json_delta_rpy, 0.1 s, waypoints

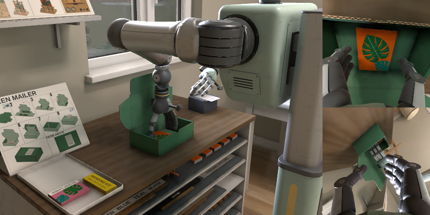R 473 -262 951, -1 88 -47, -86 24 45, 43, tips 0 -31 145, 23 30 147, 0 30 147, -23 30 147. L 481 -22 835, 0 1 -100, -3 100 1, 115, tips 0 66 145, 23 -66 147, 0 -67 147, -23 -65 147. Base. Camera -335 924 1382, 62 -71 -34, -76 -65 -1

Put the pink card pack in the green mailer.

{"right": {"position": {"x": -0.2, "y": -0.2, "z": 0.0}, "rotation": {"roll": -0.1, "pitch": 0.0, "yaw": 0.0}, "thumb": {"thumb_x": 0.0, "thumb_y": 0.3, "thumb_z": 0.0}, "index": {"index_x": 0.0, "index_y": -0.5, "index_z": -0.1}, "middle": {"middle_x": 0.0, "middle_y": -0.5, "middle_z": -0.1}, "ring": {"ring_x": 0.0, "ring_y": -0.4, "ring_z": -0.1}}, "left": {"position": {"x": -4.2, "y": 13.5, "z": 63.6}, "rotation": {"roll": 0.1, "pitch": -0.1, "yaw": -0.8}, "grip": 0.84, "thumb": {"thumb_x": 0.0, "thumb_y": -6.0, "thumb_z": 0.0}, "index": {"index_x": 0.0, "index_y": 6.4, "index_z": 0.0}, "middle": {"middle_x": 0.0, "middle_y": 6.3, "middle_z": 0.0}, "ring": {"ring_x": 0.0, "ring_y": 6.6, "ring_z": 0.0}}, "base": {"forward": -0.1, "left": 0.1, "turn_left": 0.0}}
